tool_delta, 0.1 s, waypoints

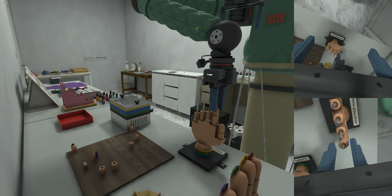R 223 163 478, 0 100 0, 79 0 61, 30. L 354 -94 648, 0 100 0, 75 0 -66, 110. Base. Camera 1167, 0 27 96, 100 2 0

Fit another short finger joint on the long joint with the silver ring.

R507487465501500500500 L500500500500500500500 B500500500
